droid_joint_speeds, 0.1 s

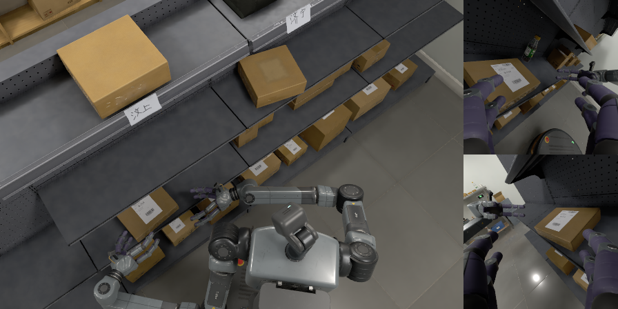R joints 58 8 -97 103 102 -19 68, 294 407 171, -35 89 -29, 88 21 -43, 151, tips 22 -88 176, 22 88 176, -22 87 176, -22 -88 176. L joints -40 -3 87 93 -68 100 -153, 109 613 209, 93 -23 -29, -5 -86 51, 139, tips 22 79 176, 22 -79 176, -22 -79 176, -22 79 176. Torso joints 580. Camera -255 185 1919, 43 5 -90, 14 -99 1

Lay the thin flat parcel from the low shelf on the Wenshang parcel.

[0.02, 0.01, -0.02, 0.03, -0.05, 0.03, 0.06, 0.00, 0.000, 0.000, 0.000, 0.000, 0.000, 0.000, 0.000, 0.000, 0.000, 0.000, 0.000, 0.000, 0.00, 0.01, 0.01, 0.00, 0.01, 0.00, 0.01, 0.08, 0.000, 0.000, 0.000, 0.000, 0.000, 0.000, 0.000, 0.000, 0.000, 0.000, 0.000, 0.000, -0.094]
